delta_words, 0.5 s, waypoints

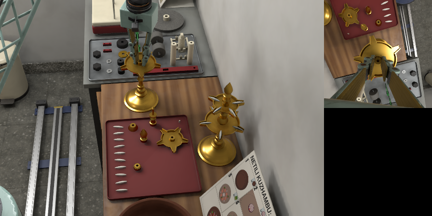R -67 1047 1229, 0 100 0, -96 0 29, 22. Camera 1283, 1 74 68, 100 -2 0

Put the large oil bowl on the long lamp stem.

R left 1 down 35 near 1 tipaway 0 close 6
